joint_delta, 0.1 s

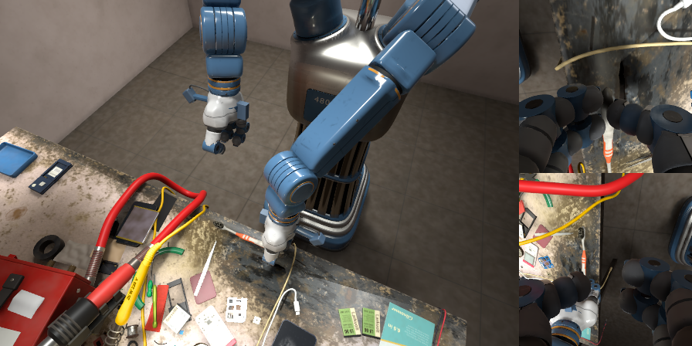R joints 1 35 4 106 137 -30 36, 531 -158 200, 28 5 -96, -96 1 -28, 24, tips 0 -24 108, 15 22 109, -15 23 110. L joints -9 79 6 56 140 -45 36, 635 11 43, 18 0 -98, 98 0 18, 1, tips 0 13 108, 15 -11 109, -15 -11 111. Torso joints 196. Camera 865 88 655, -52 -26 -81, -43 90 -2

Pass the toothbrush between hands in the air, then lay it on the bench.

R499500500500500500500499t500500500i500499500m500500500 L509502508497504502491499t500498498i500502499m500503498
